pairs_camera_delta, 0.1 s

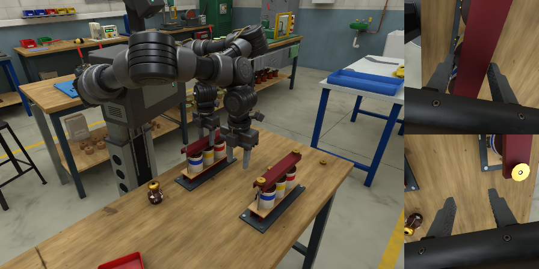R 113 86 804, 3 87 49, 76 30 -58, 49. L 18 24 1046, 3 87 49, 70 33 -63, 50. Base. Camera 695, -3 -87 -49

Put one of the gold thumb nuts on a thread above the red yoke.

R: position x=+0 y=+0 z=+0 rotation rx=+0.0 ry=-0.1 rz=+0.1 | L: position x=+0 y=-1 z=+0 rotation rx=+0.1 ry=+0.0 rz=+0.1 | base forward=+0 left=+0 turn_left=+0.0
